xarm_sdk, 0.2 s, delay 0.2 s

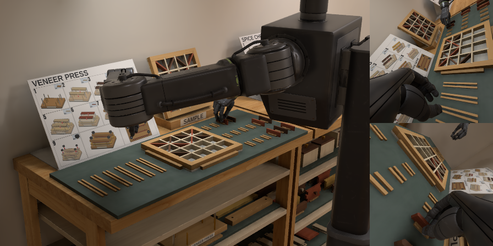R 508 -445 31, 20 5 -98, 26 96 10, 2, tips 11 30 106, 18 45 104, 3 45 103, -8 33 56, -18 33 51. L 519 108 164, 0 0 -100, -49 87 0, 13, tips 13 -27 105, 20 -52 106, 5 -52 105, -8 -34 56, -18 -33 50. Base. Camera -320 1216 705, 48 -80 -35, -86 -51 0
right.set_servo_cartesian([508.5, -444.8, 30.5, 173.9, 10.0, 163.6])
right.set_gripper_position(26)
right.move_thumb(11.4, 30.2, 105.6)
right.move_index(17.8, 45.2, 104.2)
right.move_middle(2.9, 45.4, 103.4)
right.move_ring(-8.5, 33.3, 55.7)
right.move_little(-18.2, 33.1, 50.5)
left.set_servo_cartesian([519.2, 107.6, 164.0, 179.9, 0.1, -150.4])
left.set_gripper_position(133)
left.move_thumb(12.8, -26.9, 104.8)
left.move_index(20.0, -52.3, 105.7)
left.move_middle(5.3, -52.1, 105.3)
left.move_ring(-8.3, -34.2, 55.6)
left.move_little(-18.1, -33.2, 49.7)
base.move(0.0, 0.0, 0.0)

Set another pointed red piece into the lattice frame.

right.set_servo_cartesian([506.8, -433.4, 56.1, 174.1, 10.1, 161.1])
right.set_gripper_position(0)
right.move_thumb(10.0, 35.9, 103.6)
right.move_index(17.9, 42.2, 103.1)
right.move_middle(3.3, 42.5, 101.9)
right.move_ring(-8.5, 33.3, 55.6)
right.move_little(-18.1, 33.1, 50.6)
left.set_servo_cartesian([519.3, 107.7, 163.9, 180.0, 0.1, -150.4])
left.set_gripper_position(135)
left.move_thumb(13.0, -27.2, 104.8)
left.move_middle(5.3, -52.2, 105.3)
left.move_ring(-8.3, -34.3, 55.2)
left.move_little(-18.0, -33.2, 49.6)
base.move(0.0, -0.1, 0.0)
